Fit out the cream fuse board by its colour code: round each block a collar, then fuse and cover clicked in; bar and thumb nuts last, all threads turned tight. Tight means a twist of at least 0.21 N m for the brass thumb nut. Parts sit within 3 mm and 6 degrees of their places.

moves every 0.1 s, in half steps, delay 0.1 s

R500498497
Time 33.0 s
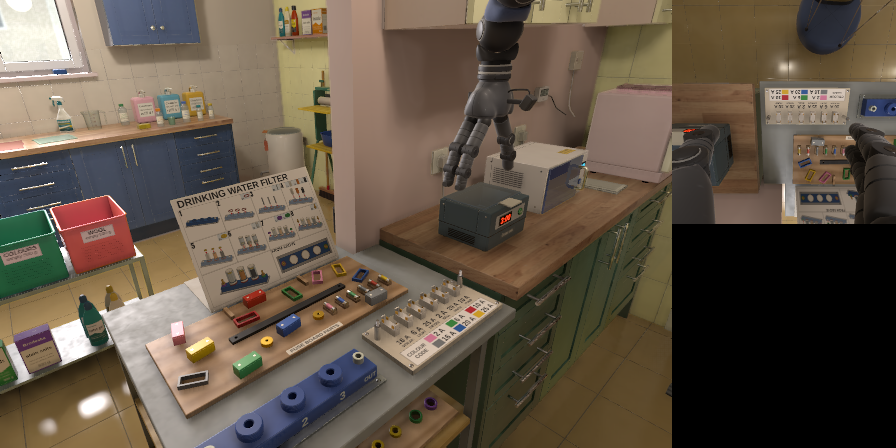C524 R577566451500600501420500440152t500408677i515590678m485590678e680461415

B504503500
B514510500
R494498497 B526517499
B535522499
B536524500
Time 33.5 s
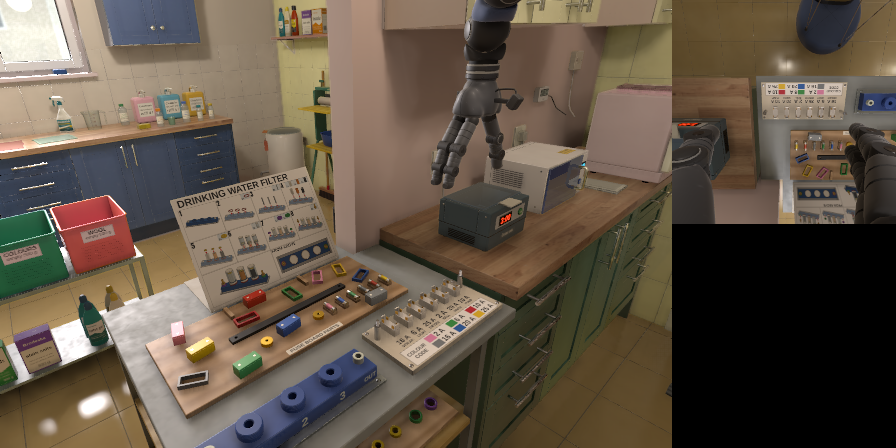C524 R569566454500600501420500440152t500408677i515590678m485590678e673461417

B531521500
B520514500
hold
hold
hold
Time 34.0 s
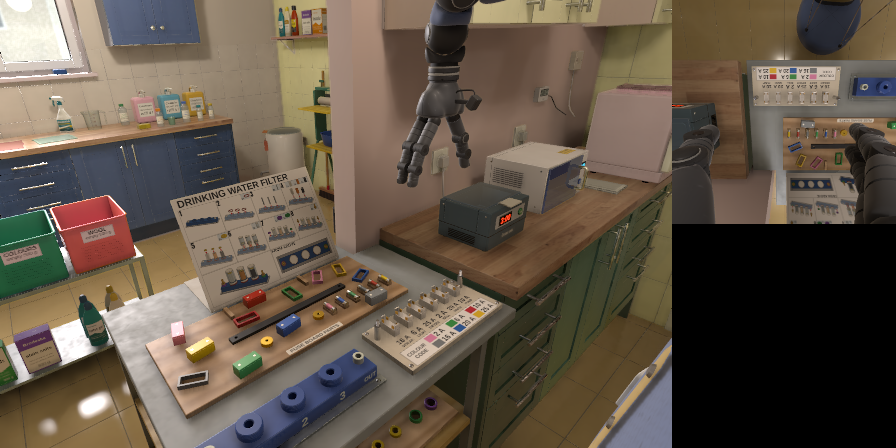C524 R556566459500600500420500440152t500408677i515590678m485590678e660461422

hold
hold
hold
hold
hold
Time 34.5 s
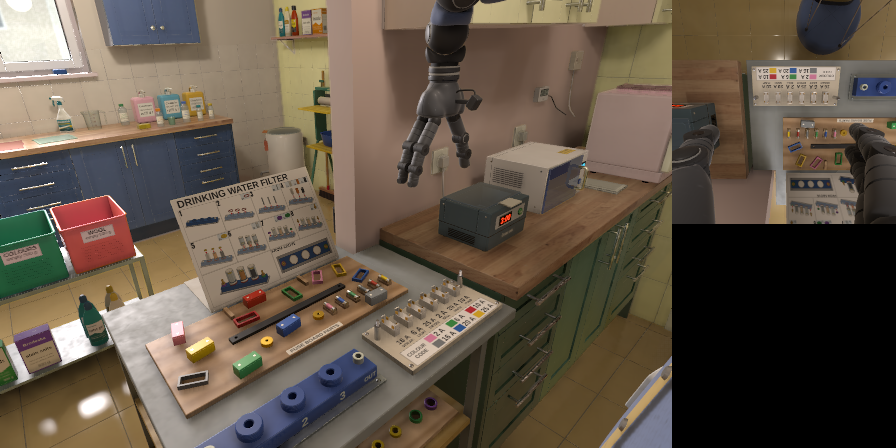C524 R555566459500600500420500440152t500408677i515590678m485590678e658461422

hold
hold
E496500
E478499
E449497
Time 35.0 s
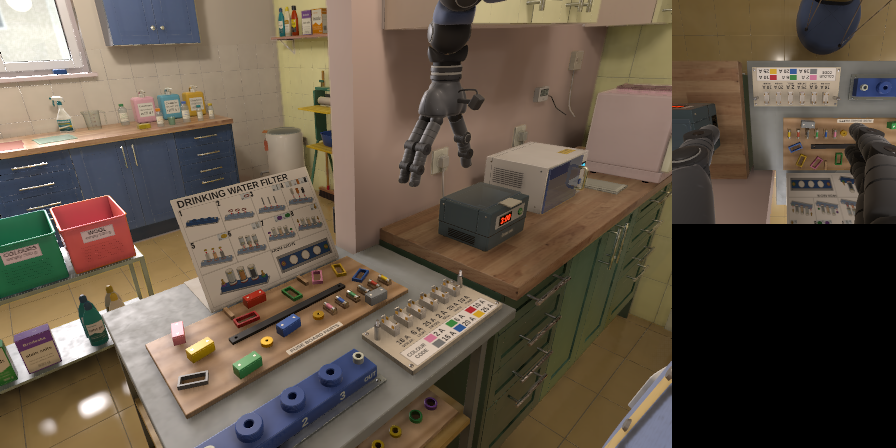C524 R556566459500600500420500440152t500408677i515590678m485590678e659461422

E415495
E385493
E363492
E352492
E352492
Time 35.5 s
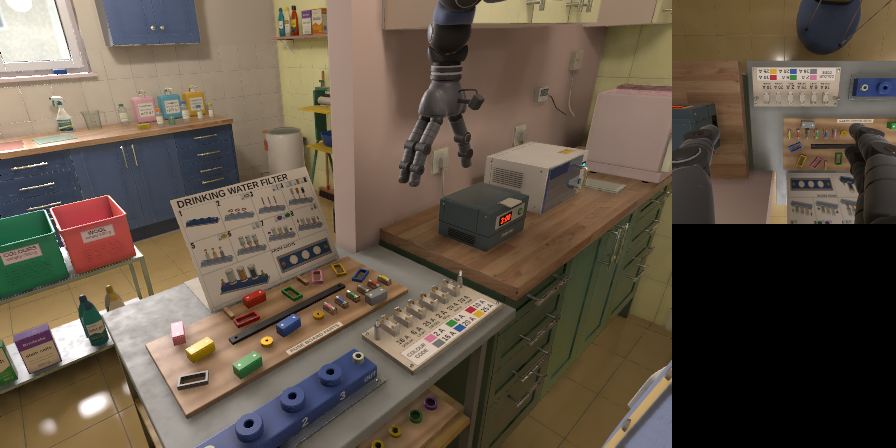C524 R556566459500600500420500440152t500408677i515590678m485590678e659461422

E364493
E387494
E419495
E454497
hold
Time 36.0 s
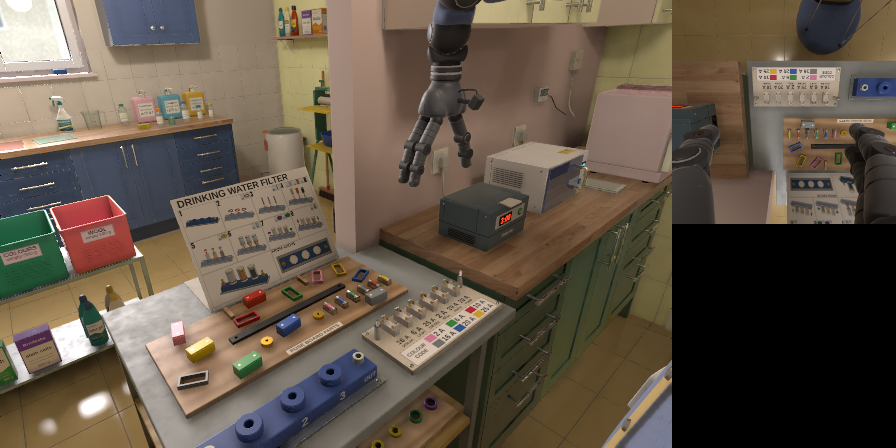C524 R556566459500600500420500440152t500408677i515590678m485590678e659461422

hold
hold
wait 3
E503500
E519501
E547503
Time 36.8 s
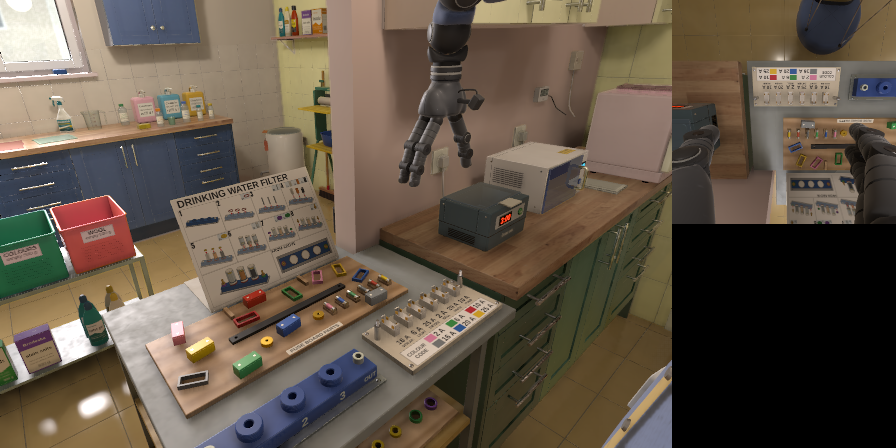C524 R556566459500600500420500440152t500408677i515590678m485590678e659461422

E581505
E612506
E635508
E648508
E648508
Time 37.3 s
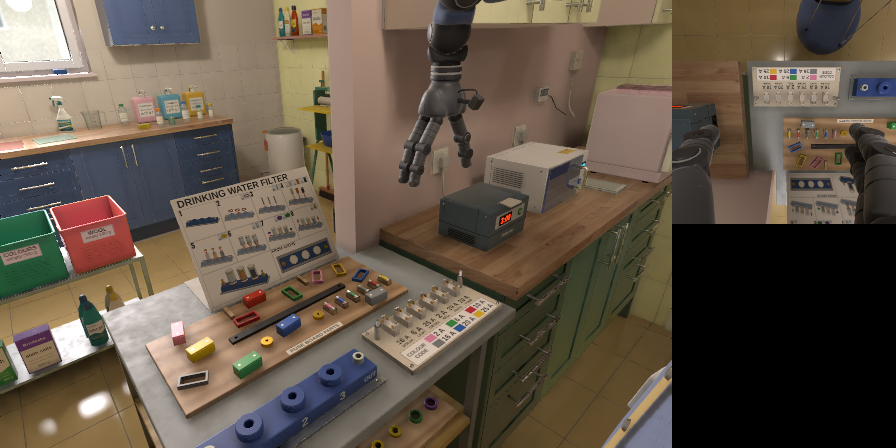C524 R556566459500600500420500440152t500408677i515590678m485590678e659461422

E637508
E616507
E585505
E550503
hold
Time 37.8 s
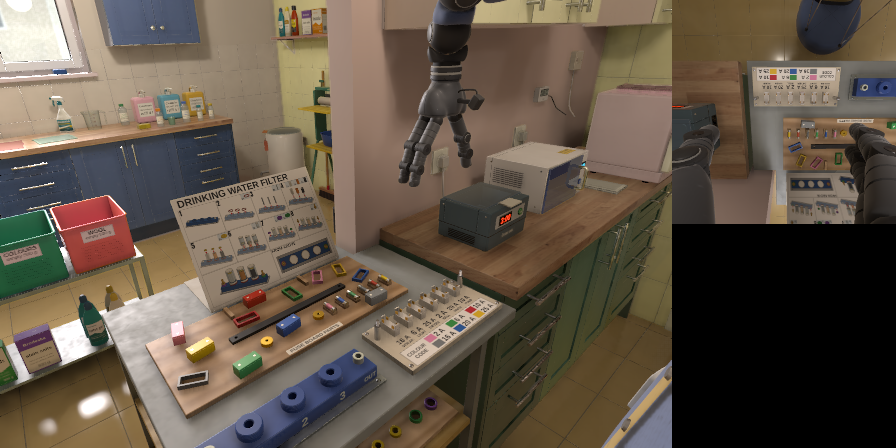C524 R556566459500600500420500440152t500408677i515590678m485590678e659461422

hold
hold
hold
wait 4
R501498496501498501500
R503500497
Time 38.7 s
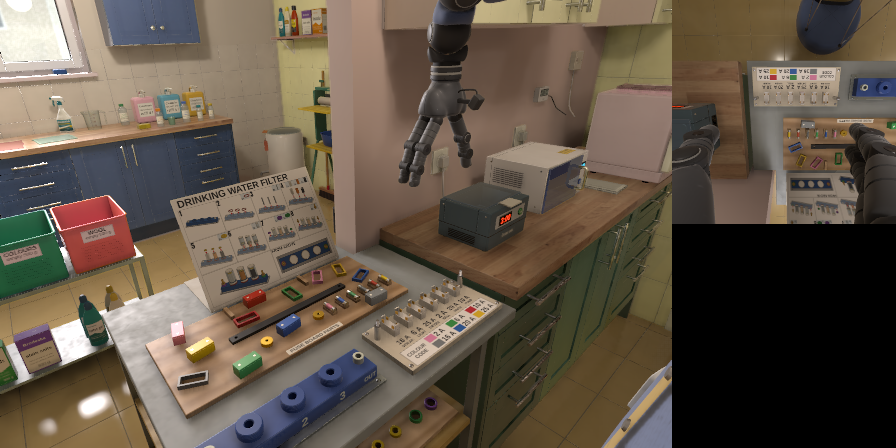C524 R556566459500600500420500440152t500408677i515590678m485590678e659461422

R506502500501496504500
R506502500500496506500
R508502500502494507500
R508504500503494508500e538532509
R510506498503492508500
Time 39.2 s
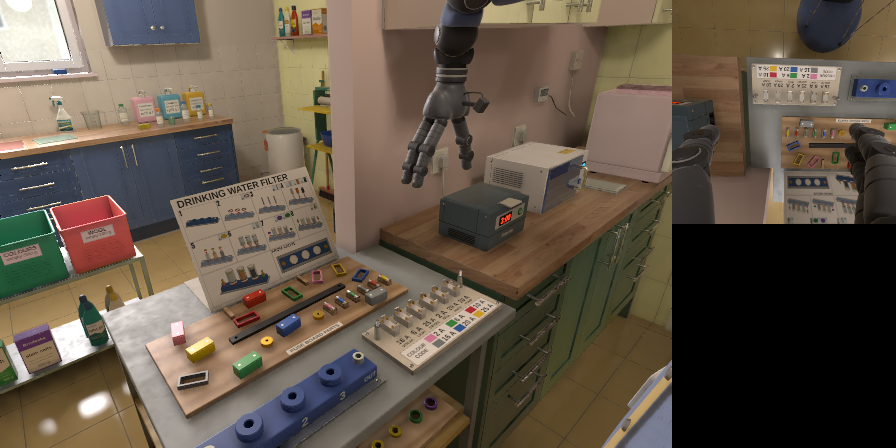C524 R557567459496600501422498437152t500408677i515590678m485590678e664464422

R511508500503492511500
R511506500504492513500e554544507
R511508497504490513500e557548507
R510508498504490513500e555550506
R510508498506490514500e558554503
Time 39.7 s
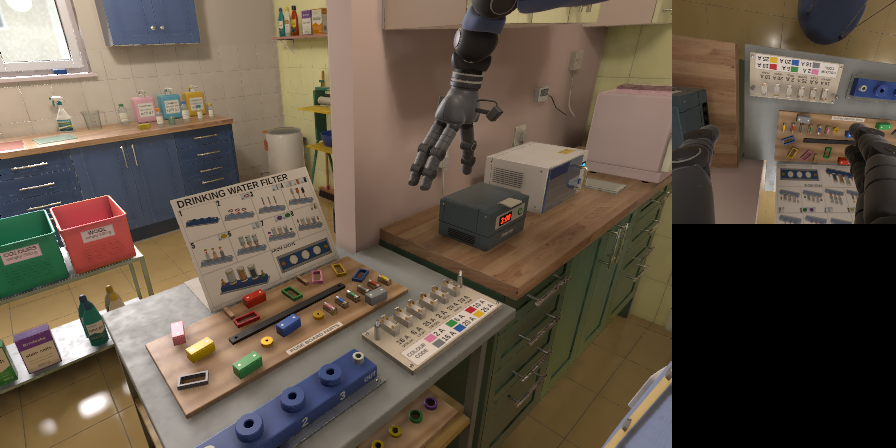C524 R560570460486599504428492431152t500408677i515590678m485590678e677473424

R508508497507490515500e562558502
R510510496507488515500e564562500
R508508494507488515500e562564499
R507508496509490517500
R506506494509490517500
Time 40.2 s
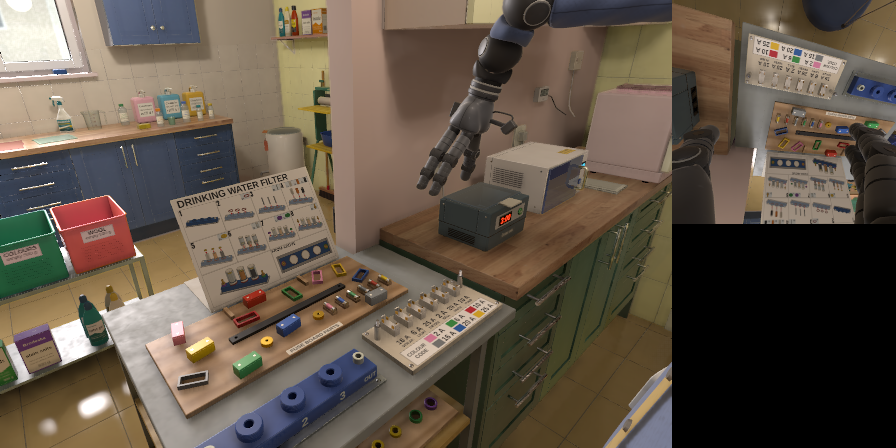C524 R562573460472596507437487423152t500408677i515590678m485590678e692487424

R504504493509490517500
R504504493510492518500
R503502491510492518500e556584493
R503502491509492517500
R503502491510494515500
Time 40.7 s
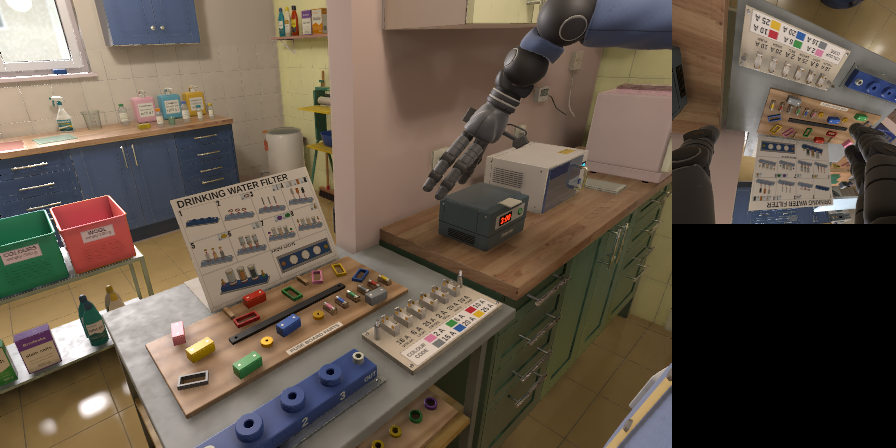C524 R563574460456589513446485417152t500408677i515590678m485590678e707505421

R500498492510494515500
R498496490510494515500
R500498492509496514500
R501498490509496514500
R500496492509496511500
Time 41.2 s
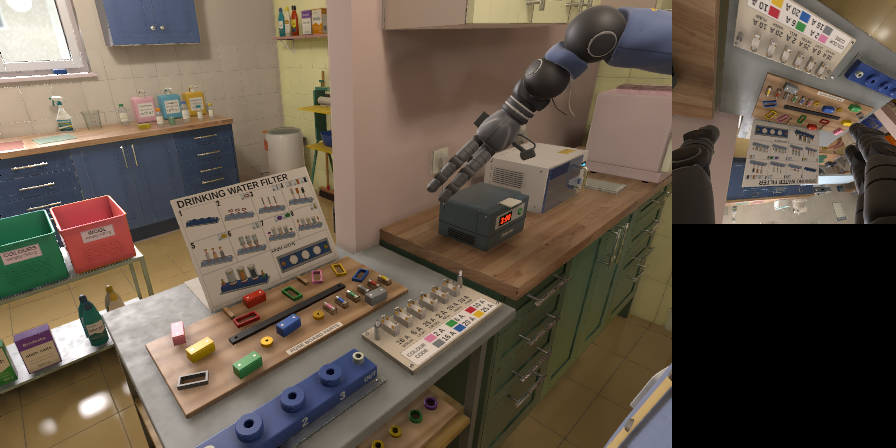C524 R564575459443580517453485413152t500408677i515590678m485590678e717521418

R500496492509498511500
R500496492507498510500
R498494493506498508500
R498494493504498507500
R498496493504498504500
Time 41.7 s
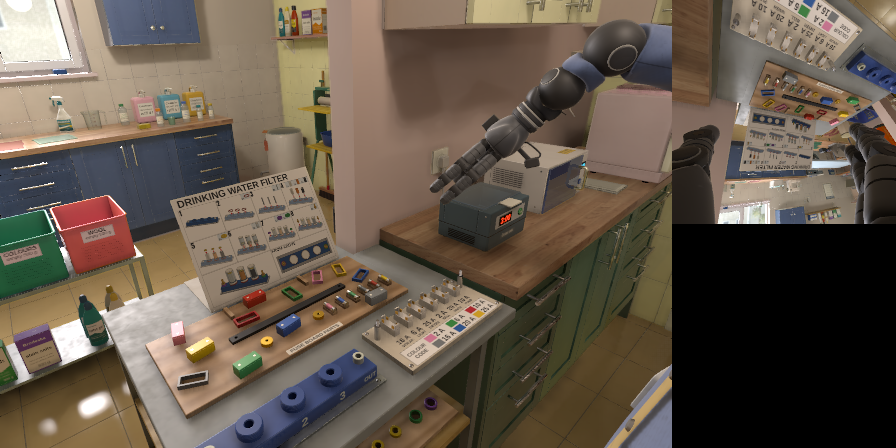C524 R564574457435573521456487411152t500408677i515590678m485590678e722533416

R500496494503500503500
R499496496503500503500
hold
hold
R500496497
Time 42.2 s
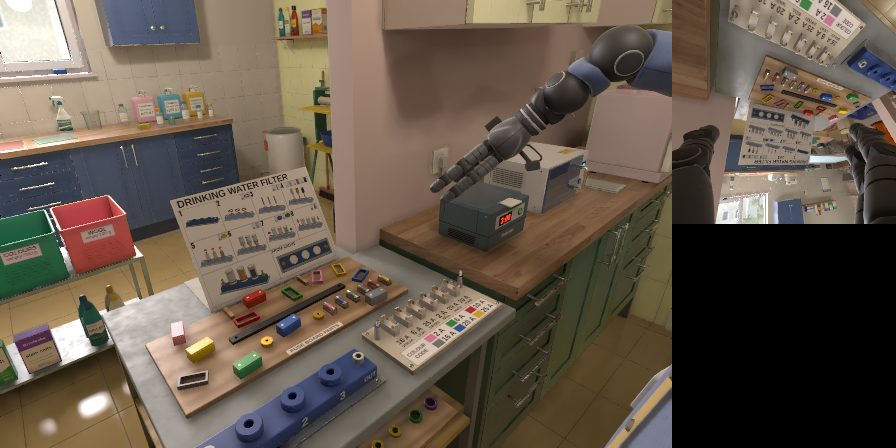C524 R563574457433571523457488410152t500408677i515590678m485590678e724537415

hold
hold
R497494494
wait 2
R501496496
hold
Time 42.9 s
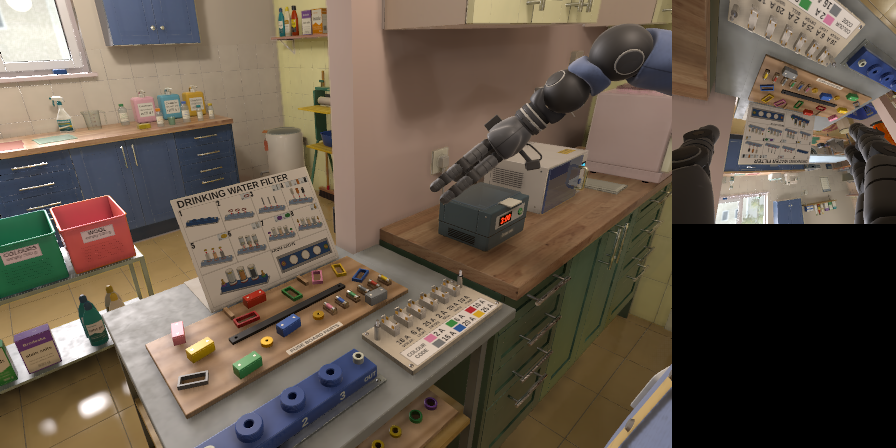C524 R563573457433571523457488410152t500408677i515590678m485590678e724537415

hold
hold
hold
R499498499
R501498499
R501500499
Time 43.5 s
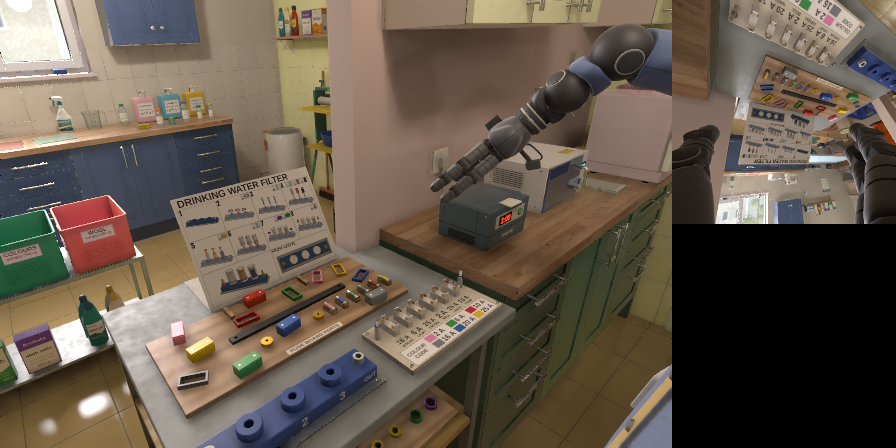C524 R563573457433571523457488410152t500408677i515590678m485590678e724537415

R501500499
R503500500
R503498500
R504500501
R504502501
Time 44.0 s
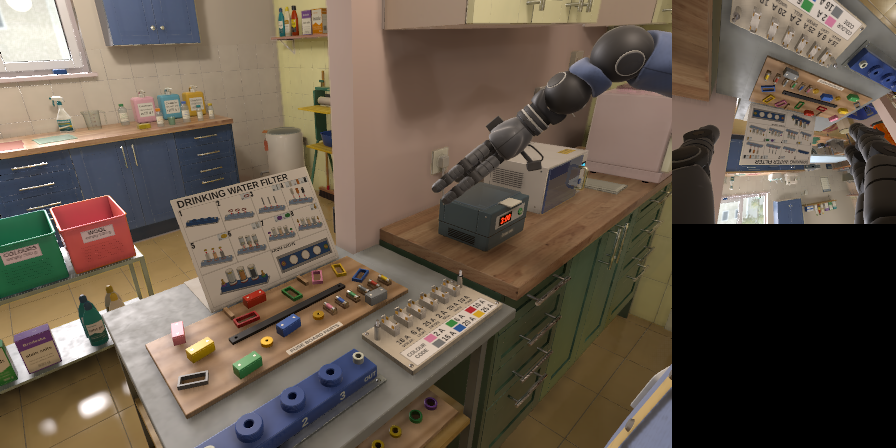C524 R564574457433571523458488410152t500408677i515590678m485590678e724538414

R504502501
R504502501499502499500
R506502500
R507502501500500500500
R506504503
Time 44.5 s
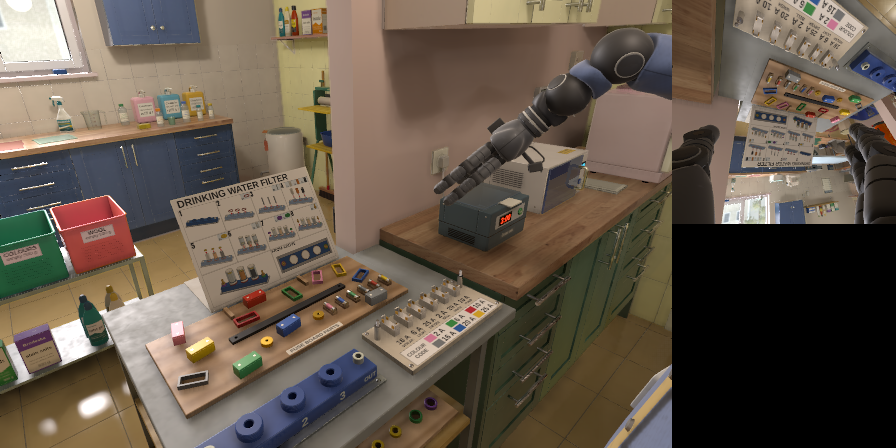C524 R566575459433571522457488411152t500408677i515590678m485590678e725540414

R506504503
R506504503
R507506504
R507506504
R506506503499500499500
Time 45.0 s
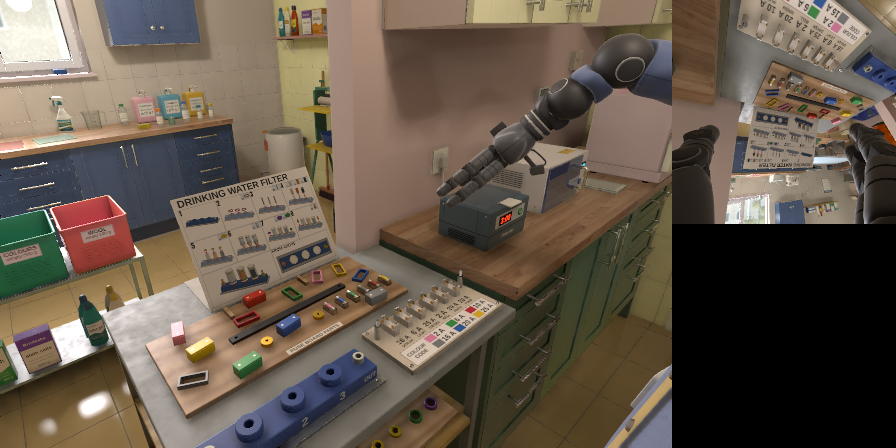C524 R568578461433571522457488411152t500408677i515590678m485590678e726544413

R506508503
R504508504
R504508504
R506508503500498500500
R506510503
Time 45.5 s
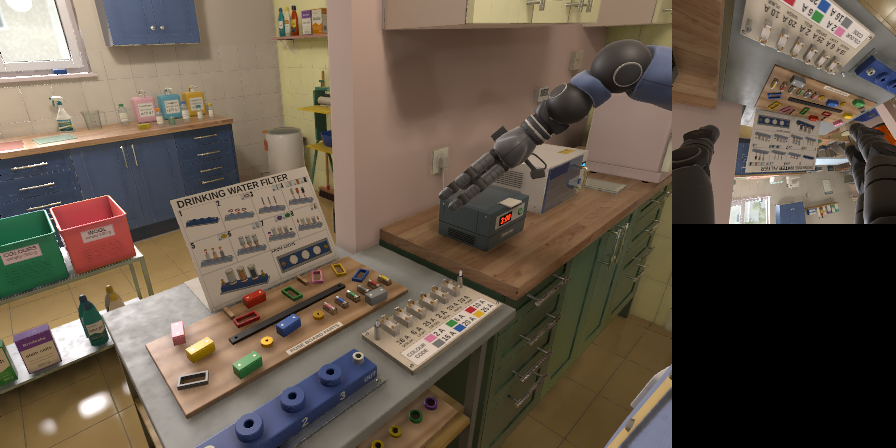C524 R570581462434572522457487411152t500408677i515590678m485590678e726546413

R503510503
R503510503499500499500
R501510501499498499500
R500512503
R500512503500498500500
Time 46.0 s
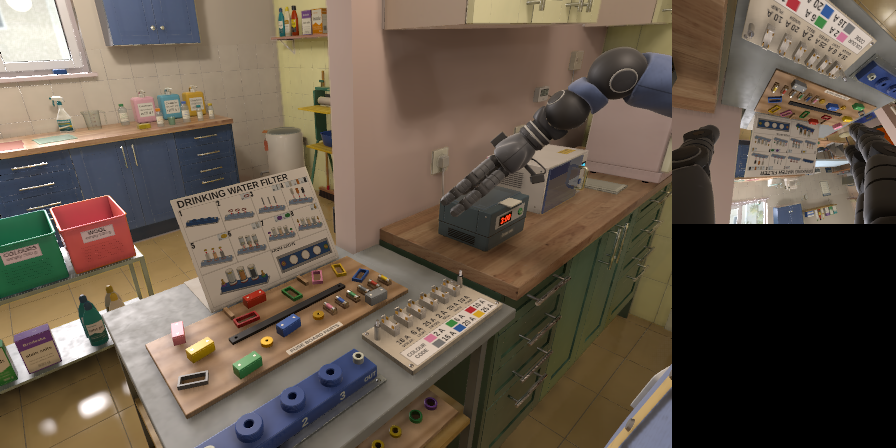C524 R571584464433572520459487410152t500408677i515590678m485590678e727548412

R501512501499498501500
R499514501499496501500
R497514500e501516501
R494514500499496499500
R494512500
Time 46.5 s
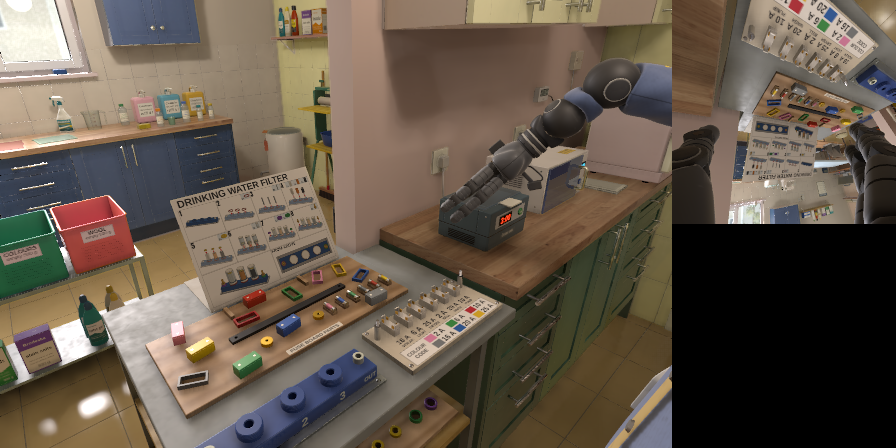C524 R571589465433572517461485409152t500408677i515590678m485590678e727550412

R493514499500496500500e500504500
R493514499500496500500e501502501
R490514499500496500500
R489514497500494500500
R489514497500494500500
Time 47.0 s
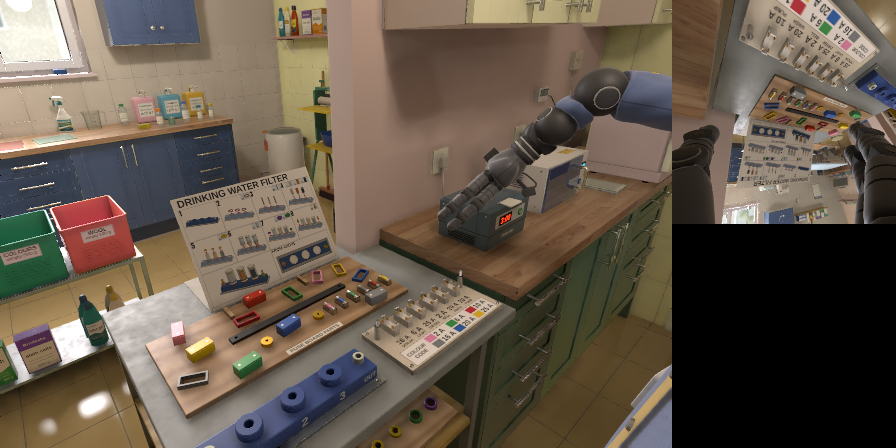C524 R568593466432572514465485408152t500408677i515590678m485590678e726547413

R487514496500494497500e468638530
R484514496501494499500e490516513
R482508496500492497500
R473512496500490497500
R467536494500488497500
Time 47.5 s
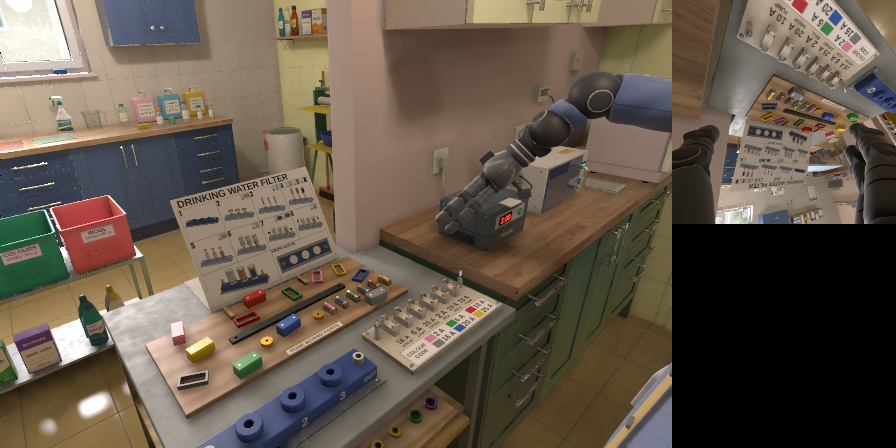C524 R567595466432573512468485406152t500408677i515590678m485590678e725545414

R462534494500486497500
R460534492500484497500
R457532490500484497500
R460528489500484497500
R469518492501488499500
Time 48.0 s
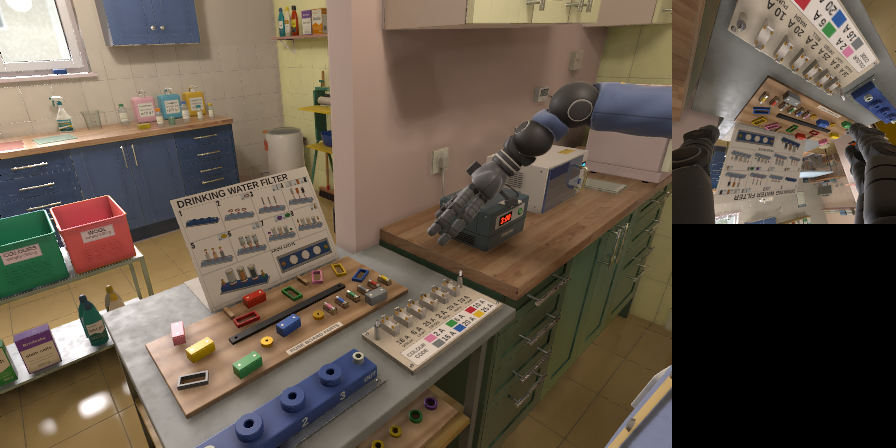C524 R559602465433574505477485404152t500408677i515590678m485590678e720543420

R479510493503490497500
R480508492503492497500
R477508492503492497500
R477508492503490497500
R477508492503490497500
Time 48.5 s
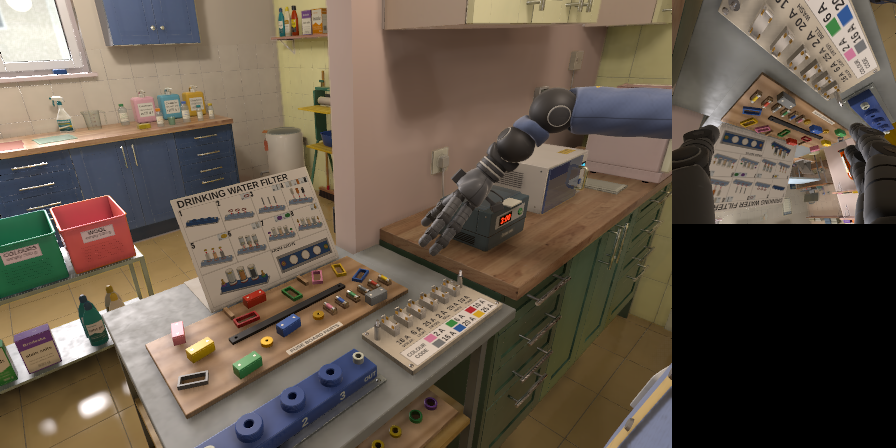C524 R553606463435576500485488402152t500408677i515590678m485590678e713539426

R479508493503492497500
R479506493503492497500
R479506493501490496500
R480506492503490494500
R480506492504490496500
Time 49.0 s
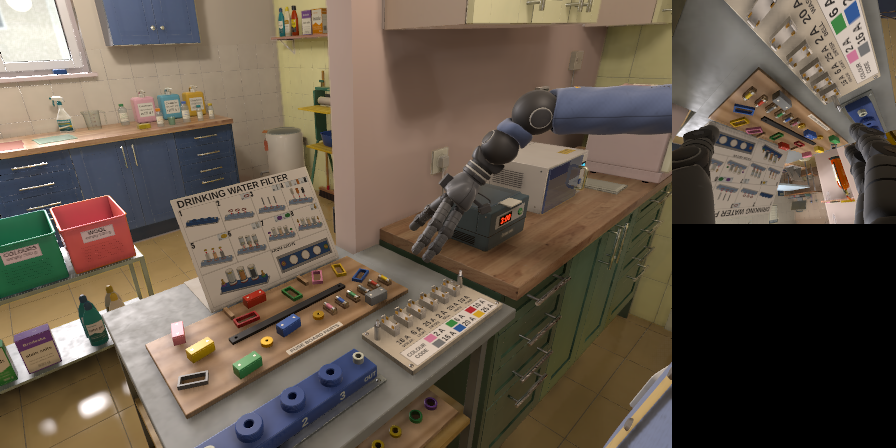C524 R547609462438578496494490401152t500408677i515590678m485590678e706535431

R480504492504492496500
R481502493504492496500
R482502496504490496500
R484502496504490496500
R484502496504492496500
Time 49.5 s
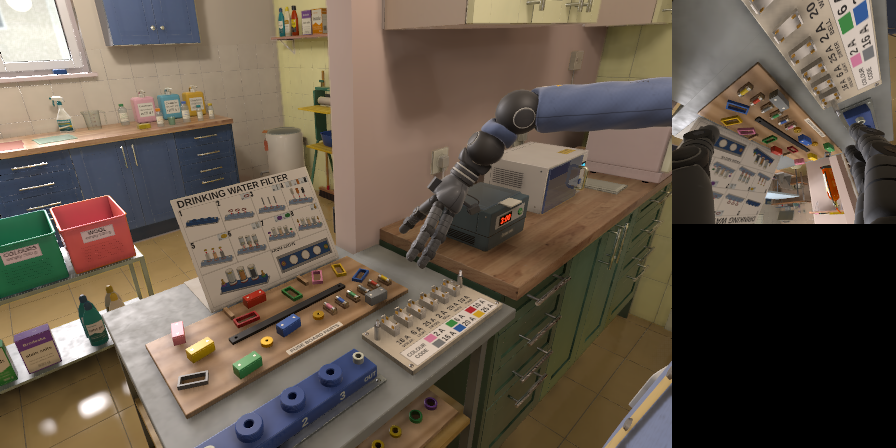C524 R543611461442581493502494400152t500408677i515590678m485590678e699530436

R484502496506492494500
R487502496504492493500
R487500496504492493500
R489500497506492494500
R490498499506492494500
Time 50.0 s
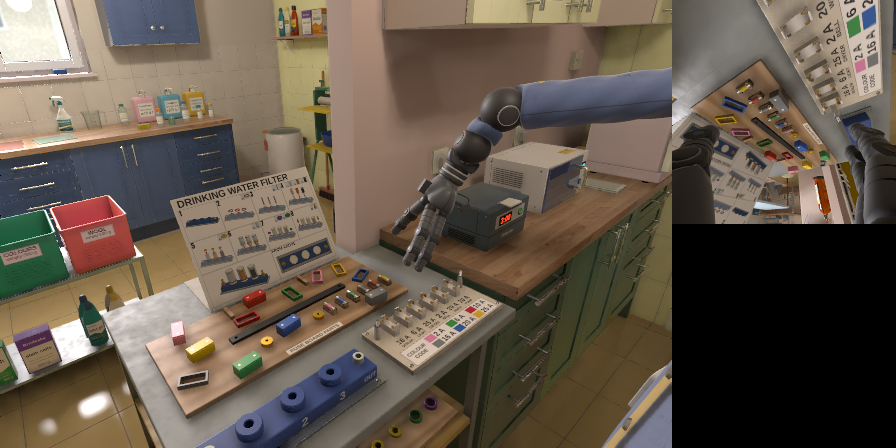C524 R539612461447584492510497401152t500408677i515590678m485590678e691526440

R492498500506494494500
R492498500506494494500
R493500499504492493500
R494498500504492493500
R494496500506494494500
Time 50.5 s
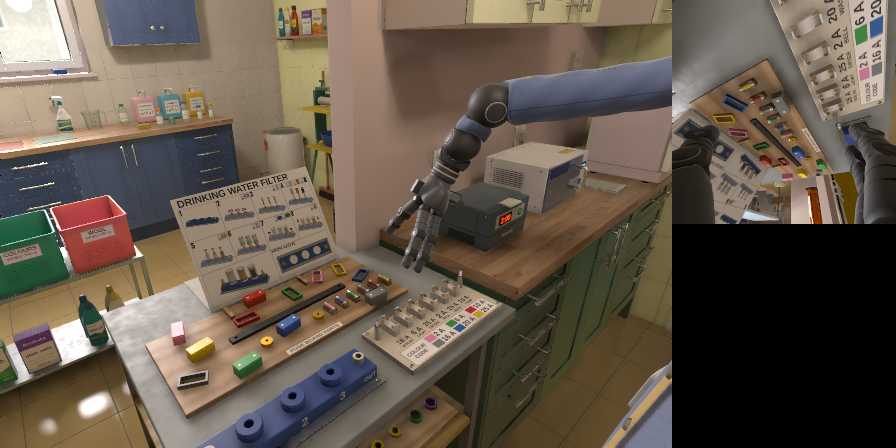C524 R537613462452587493517501401152t500408677i515590678m485590678e685522443

R496496501506496494500
R497496503506496494500
R497494503504494496500
R497494503504494496500
R500496503506496494500
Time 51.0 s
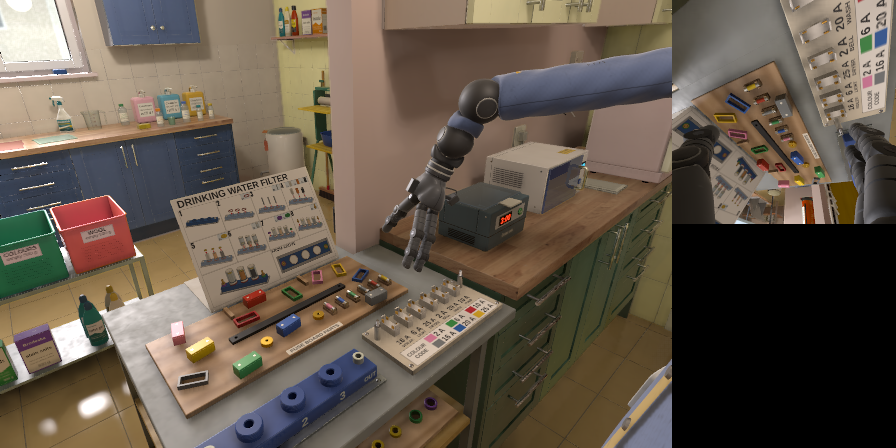C524 R536612463456590494522504403152t500408677i515590678m485590678e680518444

R500496503504496493500
R500496503504496493500
R500496503504496496500
R503494503504496496500
R504494504504496496500
